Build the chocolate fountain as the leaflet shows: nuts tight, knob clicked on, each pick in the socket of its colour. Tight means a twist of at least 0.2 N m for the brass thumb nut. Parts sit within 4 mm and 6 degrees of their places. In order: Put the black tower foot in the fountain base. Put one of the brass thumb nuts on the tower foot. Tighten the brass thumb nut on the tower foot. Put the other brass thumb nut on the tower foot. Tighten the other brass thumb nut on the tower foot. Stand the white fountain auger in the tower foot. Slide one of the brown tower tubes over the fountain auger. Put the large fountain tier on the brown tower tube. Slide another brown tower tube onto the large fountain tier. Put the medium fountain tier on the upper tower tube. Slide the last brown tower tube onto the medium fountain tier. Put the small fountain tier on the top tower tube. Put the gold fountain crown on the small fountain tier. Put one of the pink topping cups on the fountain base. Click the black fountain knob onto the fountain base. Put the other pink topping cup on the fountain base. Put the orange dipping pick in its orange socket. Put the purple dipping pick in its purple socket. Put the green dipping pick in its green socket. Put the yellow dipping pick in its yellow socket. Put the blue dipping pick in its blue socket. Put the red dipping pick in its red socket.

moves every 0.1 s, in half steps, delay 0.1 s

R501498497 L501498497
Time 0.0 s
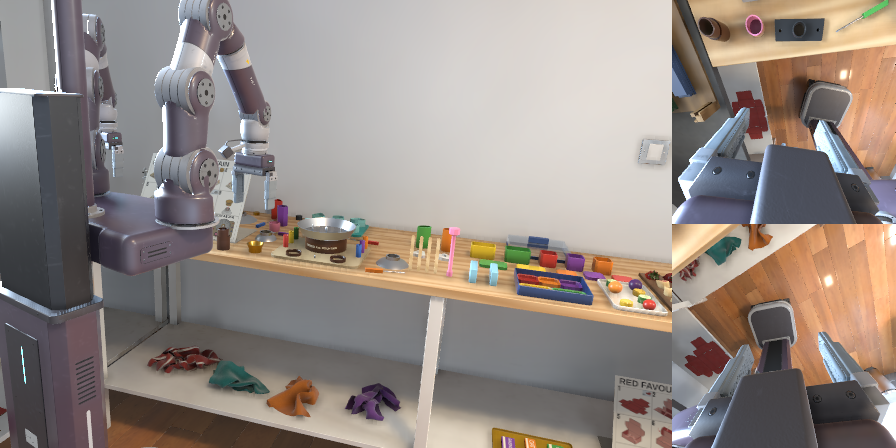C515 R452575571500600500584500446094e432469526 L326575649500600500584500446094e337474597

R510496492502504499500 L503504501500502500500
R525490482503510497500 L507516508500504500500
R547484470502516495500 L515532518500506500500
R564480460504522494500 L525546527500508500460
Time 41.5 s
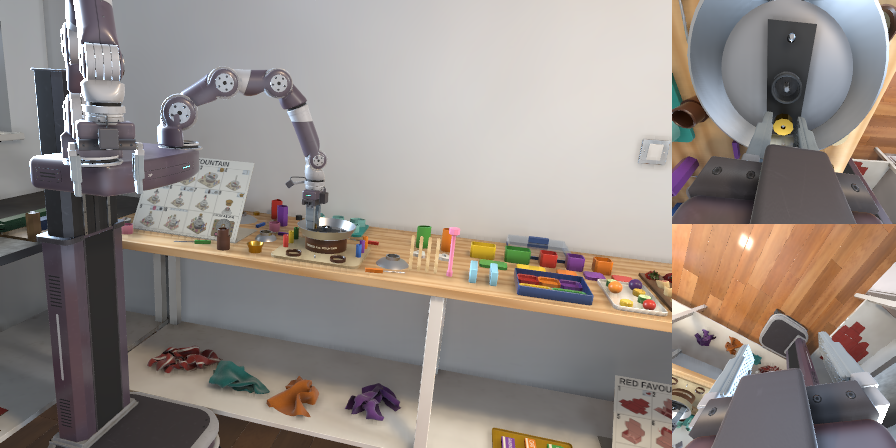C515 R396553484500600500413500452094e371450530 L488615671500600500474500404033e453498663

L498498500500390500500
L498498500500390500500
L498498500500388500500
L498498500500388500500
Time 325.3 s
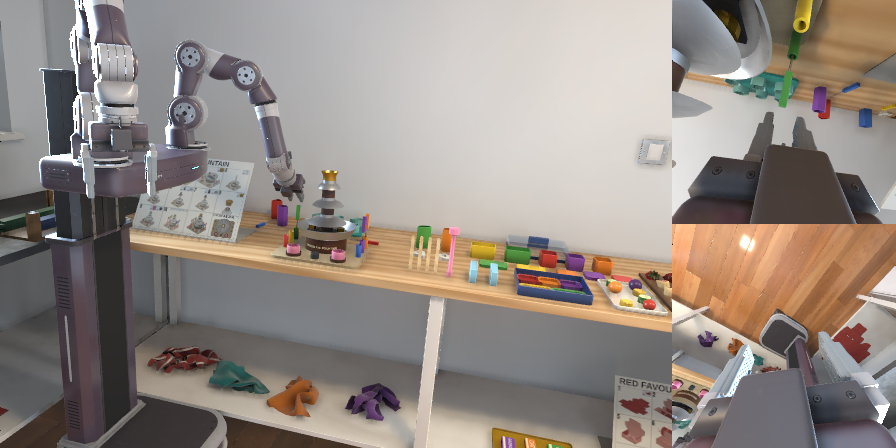C515 R402553483500600500412500452094e375457533 L472594691523565573404503527030e434494645

L484456588477502493500
L475458597478504492500
L468462598479506494500
L463468597481504495500
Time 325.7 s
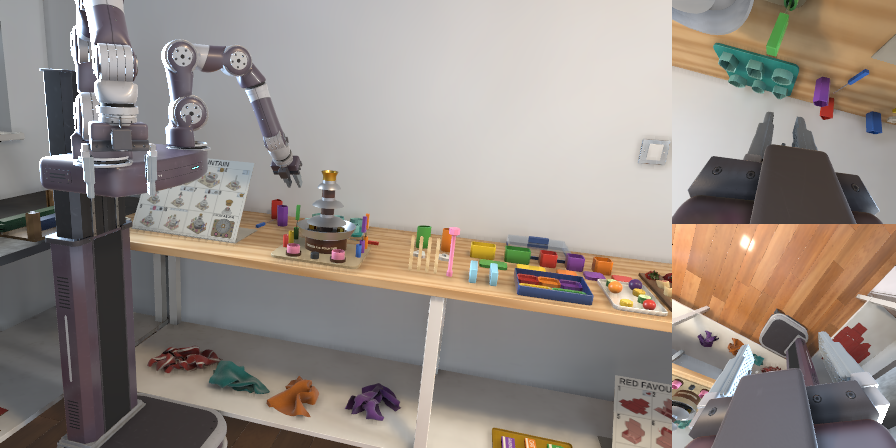C515 R402553483500600500412500452094e375457533 L469586707527573563405511529030e422484657

L457470596482504497500
L452474593485504497500
L446476590485506497500
L440480585486506499500
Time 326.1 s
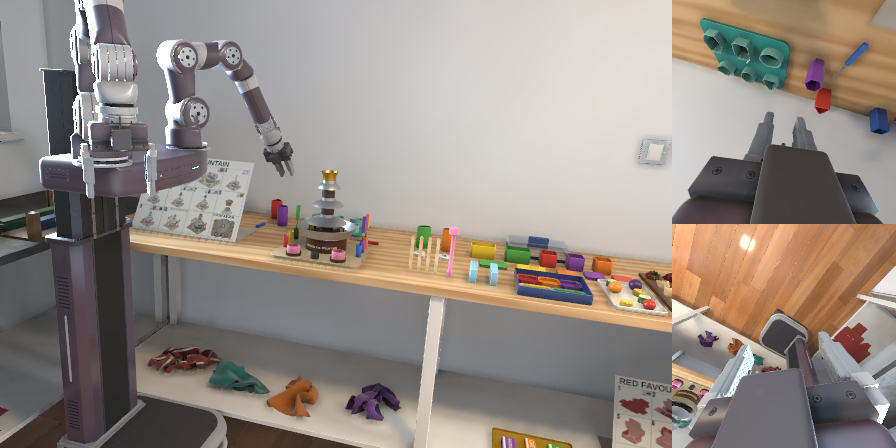C515 R402553483500600500412500452094e375457533 L459579729532581549407519531030e412480666

L434482584486504501500
L427488582486504501500
L423494580487504503500
L418498574488504504500
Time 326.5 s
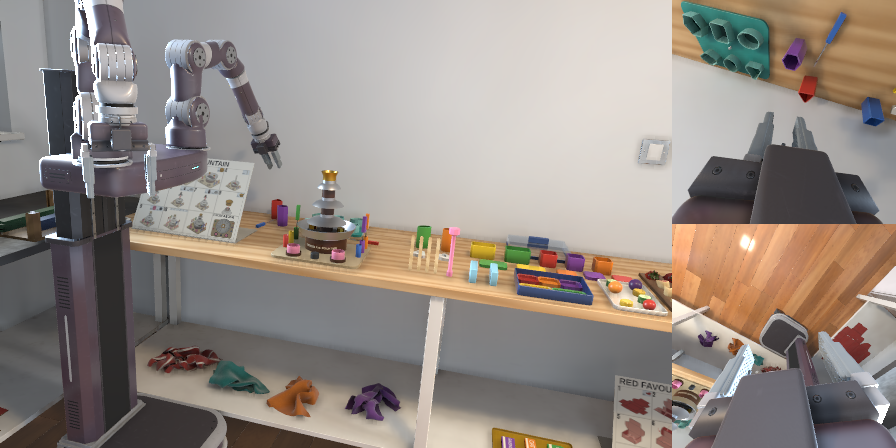C515 R402553483500600500412500452094e375457533 L447576745534585540408522532030e406479677

L413502568489504506500
L409510563488502507500
L406518558488502507500e466530556
Re500498500 L405528551488502510500e463540550
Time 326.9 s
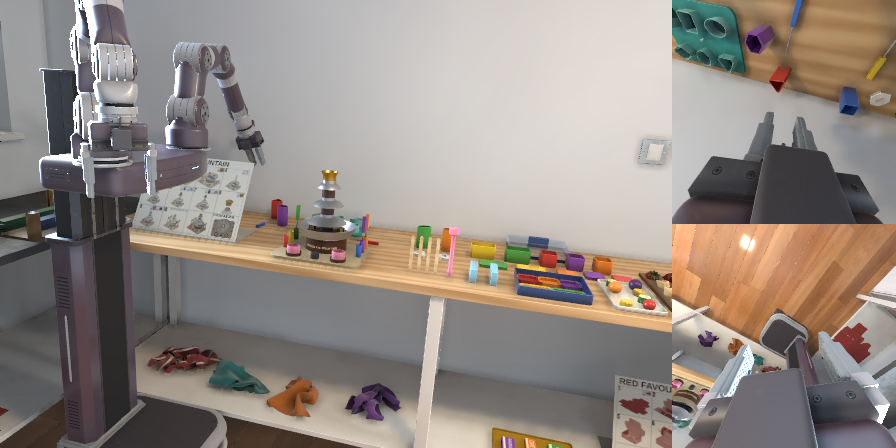C515 R402553483500600500412500452094e375457533 L429577760532590531408522533030e400481691

L404538544489500512500
L408550536489500514500
L412564528487500516500
L420576521487498516500
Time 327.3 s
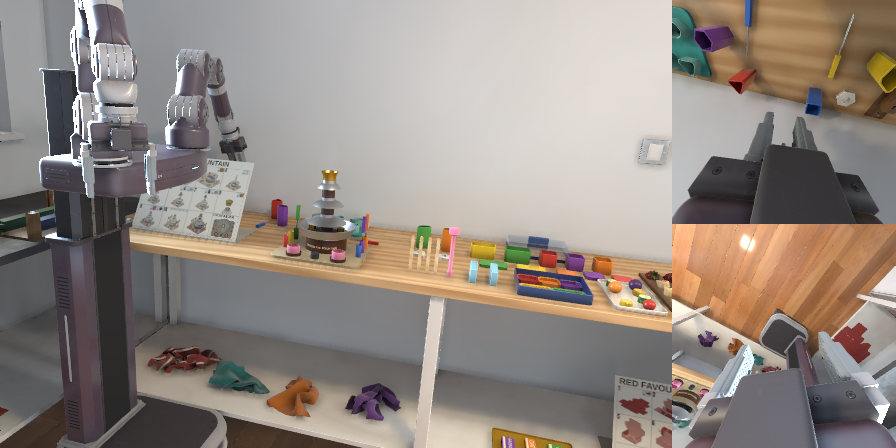C515 R402553483500600500412500452094e375457533 L407587771524595520407517533030e392490702

L430588515488496517500
L444598507487494518500
L456602502485494520500
L472598500487494518500
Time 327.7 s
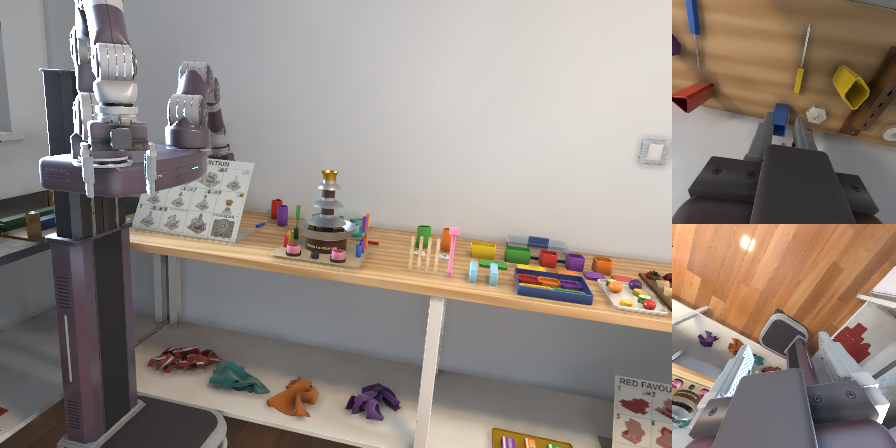C515 R402553483500600500412500452094e375457533 L392606774513599509405510528030e387506711

L485588497488492517500
L493570495490494513500
L499552496493496511500
L503534497
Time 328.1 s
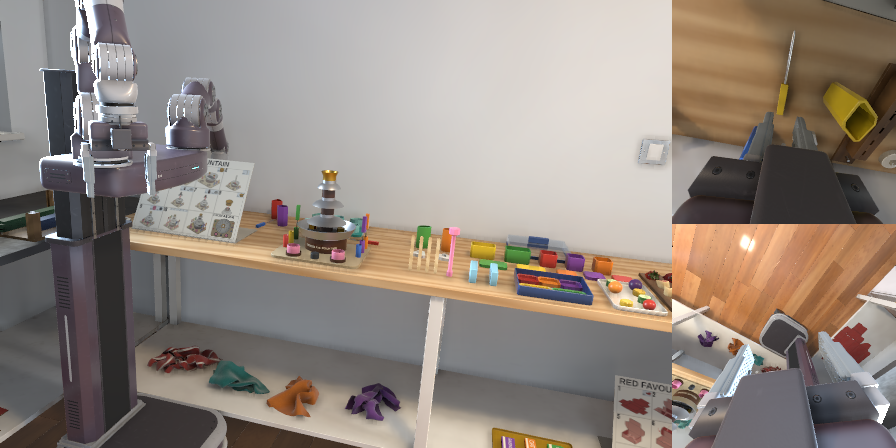C515 R402553483500600500412500452094e375457533 L388623774502600500403502524030e387524717

L503520497500498503500
hold
hold
hold
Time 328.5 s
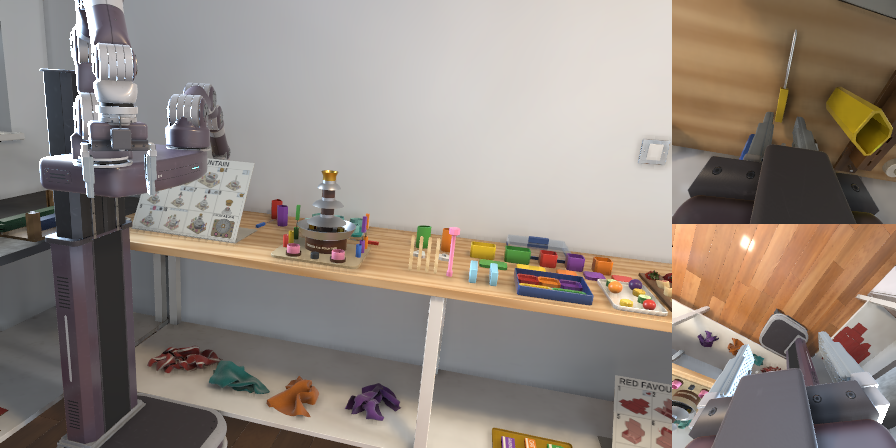C515 R402553483500600500412500452094e375457533 L388627773500600499403500523030e388530717

hold
L503498497
L505498496
hold
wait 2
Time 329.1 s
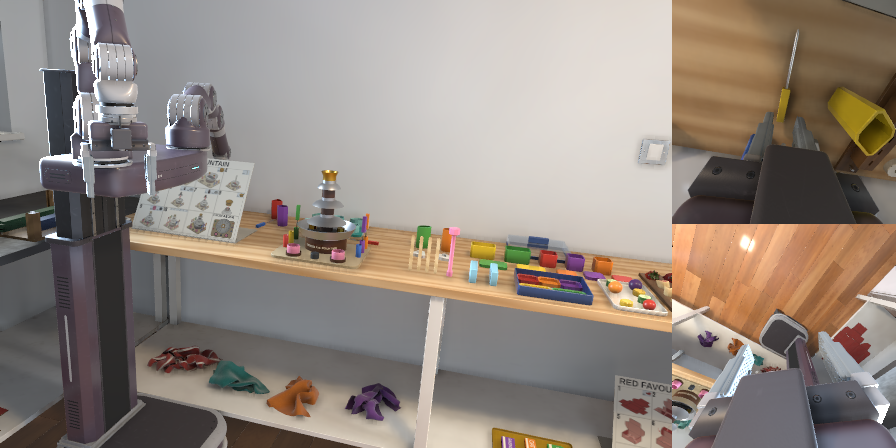C515 R402553483500600500412500452094e375457533 L389627773500600499403500523030e389530717

L503508495
L506520495
L505526496
L503526500503498500500
L502522499
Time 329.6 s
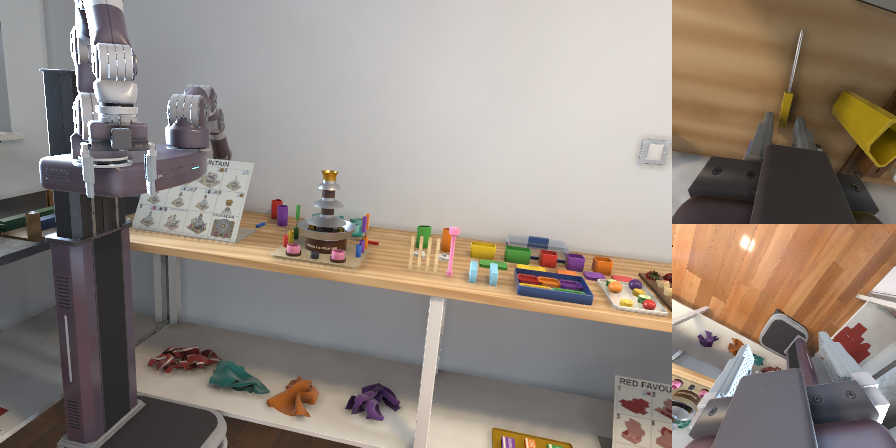C515 R402553483500600500412500452094e375457533 L390631773500600499403500523030e389533717

L502516496
hold
hold
hold
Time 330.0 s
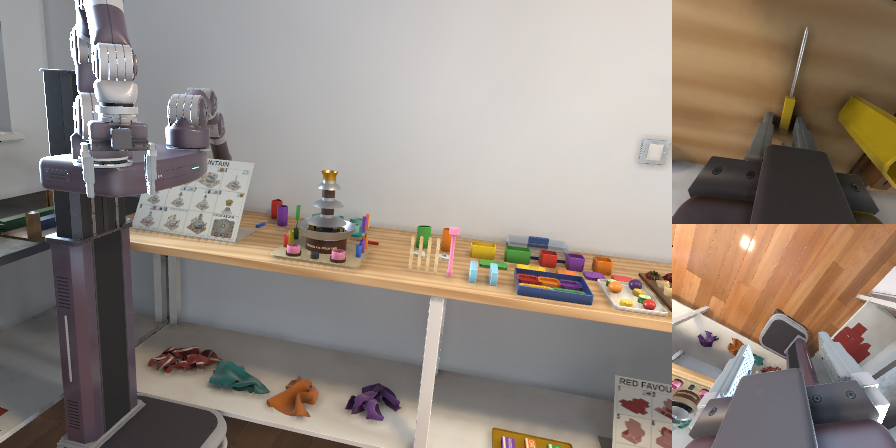C515 R402553483500600500412500452094e375457533 L390635773500600500402500522030e389536717

L499498498500500500479
hold
hold
hold
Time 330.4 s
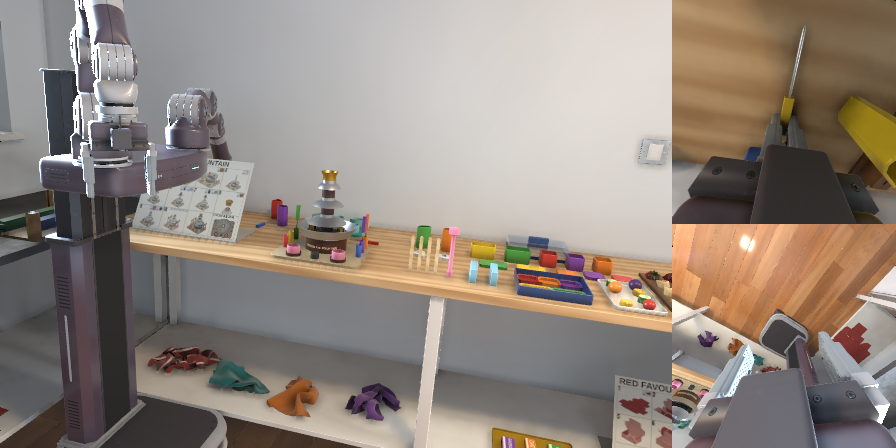C515 R402553483500600500412500452094e375457533 L390635773500600500402500522011e389537717

hold
L502498499500500500497
hold
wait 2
L500486497
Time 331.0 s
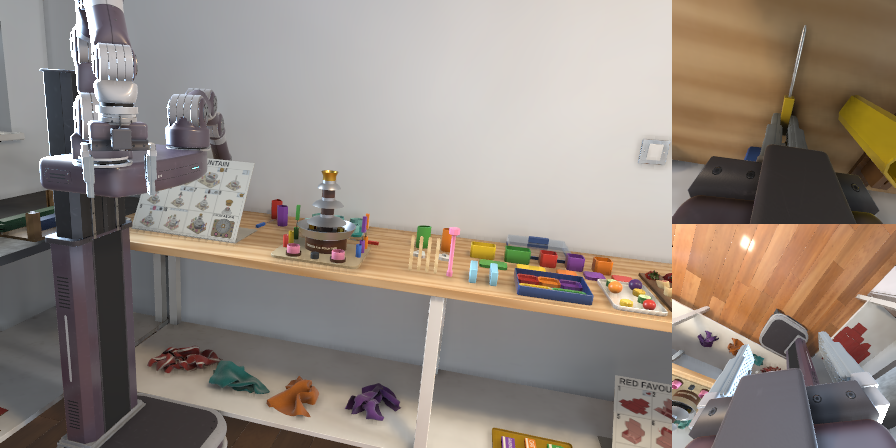C515 R402553483500600500412500452094e375457533 L390635773500600500402500522011e389537717

L499472498502500499500
L501448502507500499500
L503428500514500499500
L504404499523498497500
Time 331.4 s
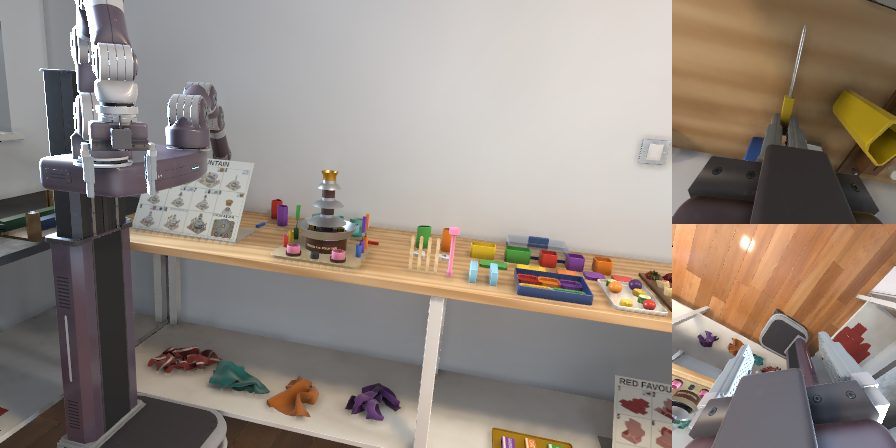C515 R402553483500600499412500452094e375457533 L390627773500600504402500522011e389530717

Re500502500 L508392494529496497500e500370469
L512386490532496498500
L517386489532496498500
L520388484532496495500
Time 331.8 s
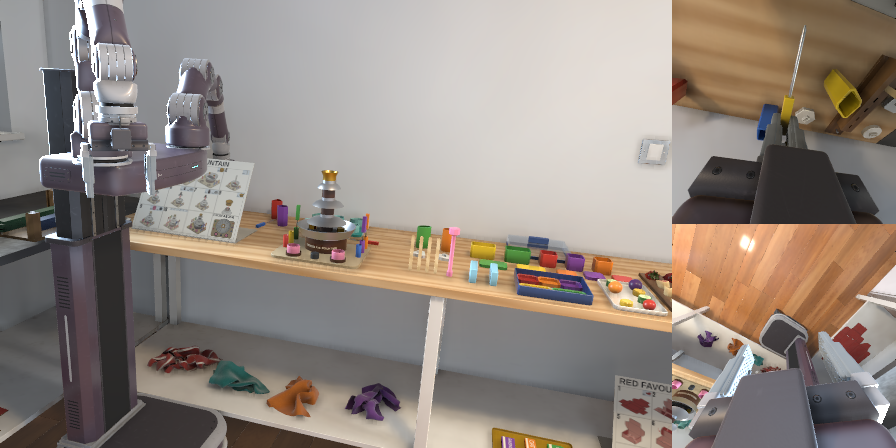C515 R402553483500600500412500452094e375457533 L391608773502597522402498519011e390504710

L524388478532496495500
L527390473532496498500
L530396471532498498500
L529410472527498496500
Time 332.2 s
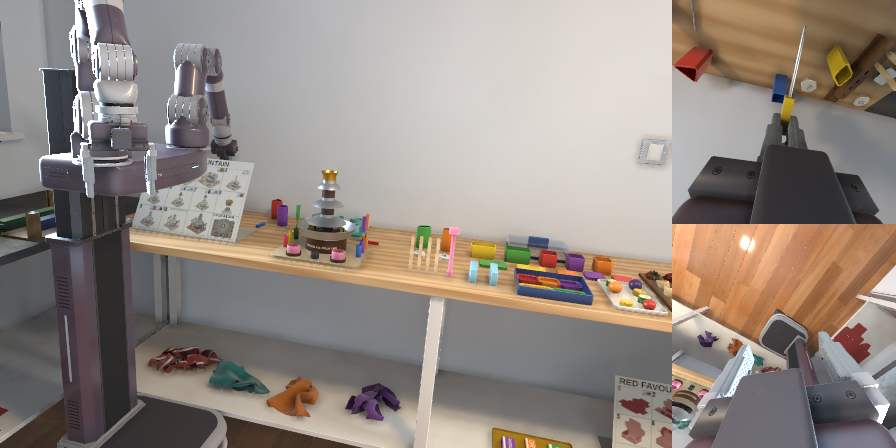C515 R402553483500600499412500452094e375457533 L397582768503588548401496515011e392483695

L527424476523498497500
L530424471523498497500
L538414461529496497500
L544408452532496498500
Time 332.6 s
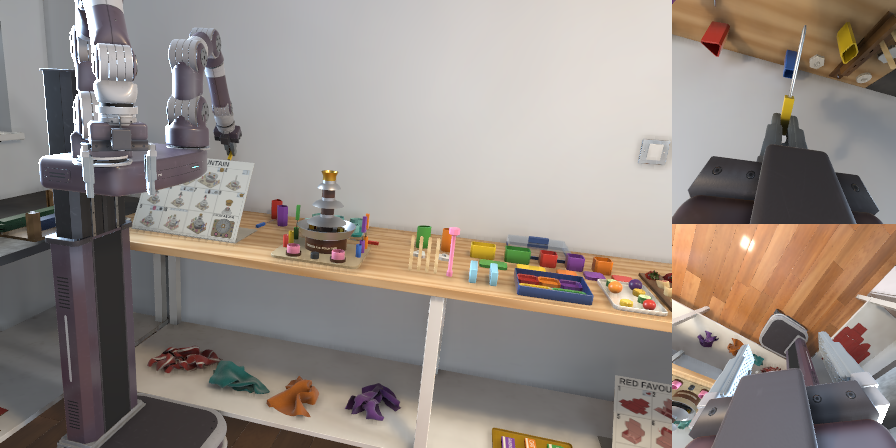C515 R402553483500600499412500452094e375457533 L402566761505577563401496513011e394470682

L548408445533496496500
L553414442532496495500
L555420438533496496500
L560428434533496496500
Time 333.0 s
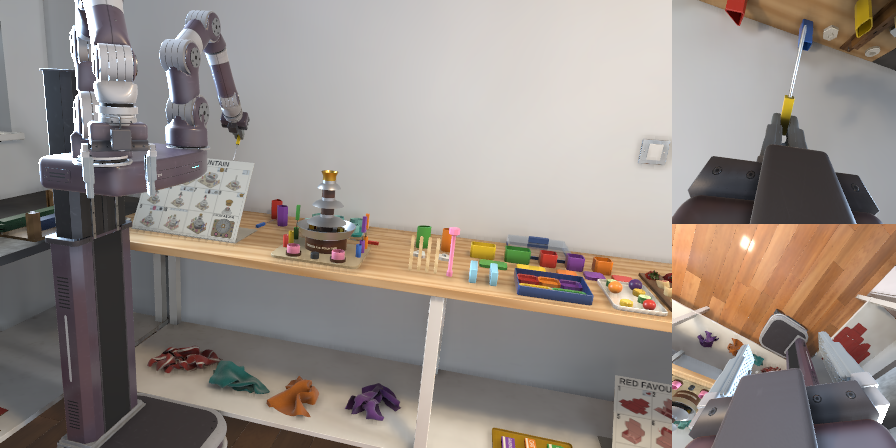C515 R402553483500600500412500452094e375457533 L412547749504560580400496508011e397460665

L563436429533498496500
L565446424533498496500
L568456422533496496500
L570470421533496496500
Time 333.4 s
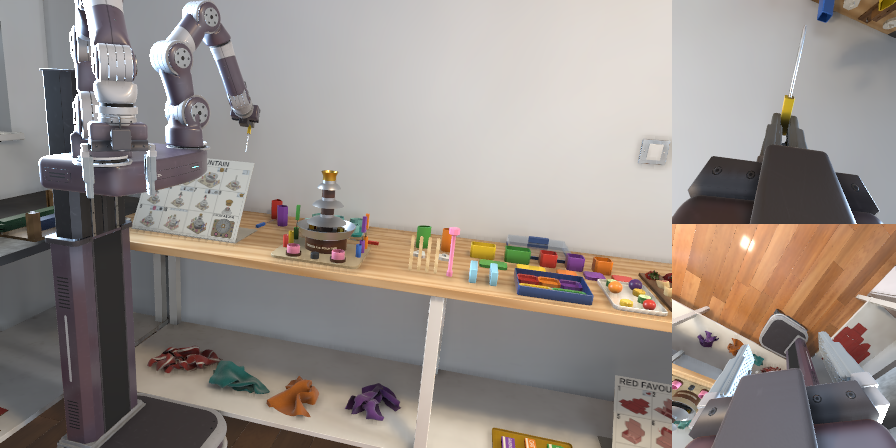C515 R402553483500600500412500452094e375457533 L425535733503539592400496504011e398455653

L570482415533496496500
L570494415533498496500
L570506415533498496500
L570520415530498496500
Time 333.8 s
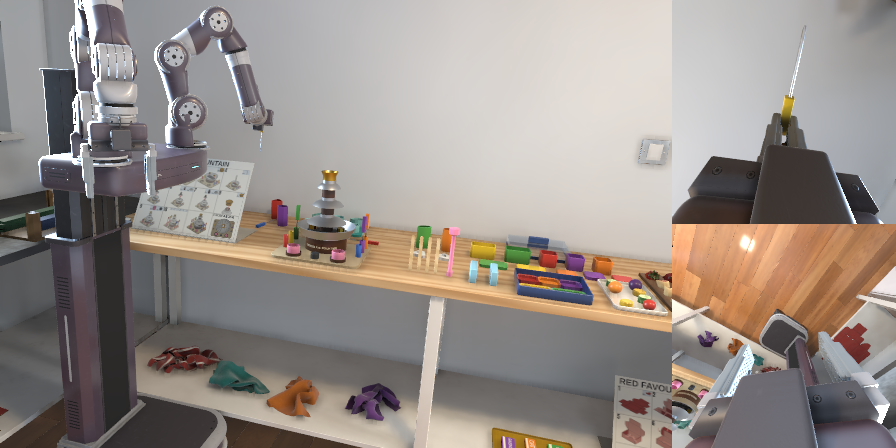C515 R402553483500600500412500452094e375457533 L438532716501516599400498501011e410459650

L567534418526498497500
L562548421519498498500
L559560424
Re500502500 L554570430e578568447
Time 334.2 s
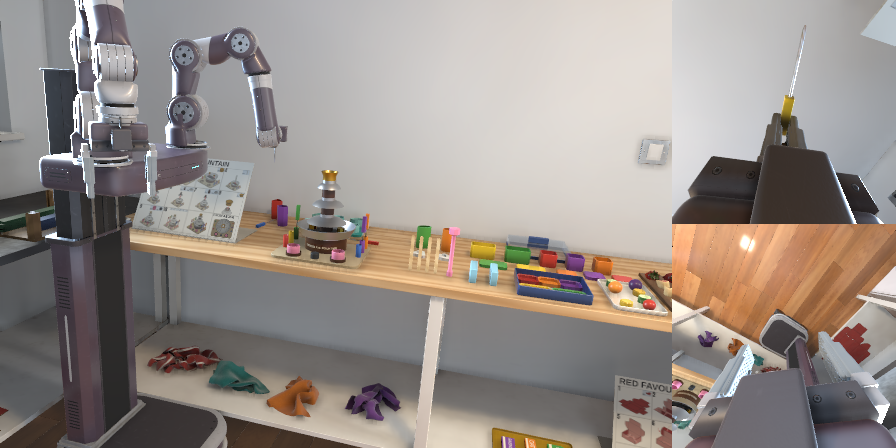C515 R402553483500600500412500452094e375457533 L452539699499500600400500499011e430472642

L551580436e572574449
Re502498499 L546588442e553584454
Re502492496 L543594448e540592457
Re502490496 L536598455e535596464
